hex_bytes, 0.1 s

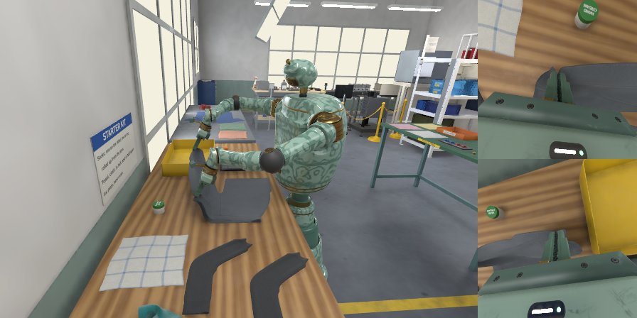R -243 481 1418, -45 89 -6, -9 2 100, 4. L -179 586 1063, -44 90 -3, -7 0 100, 4. Base. Camera 1518, 1 36 93, 100 -2 0

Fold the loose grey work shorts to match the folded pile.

7C28007908077F8803FD87E57FE7C47FE7F5805FC2800800800
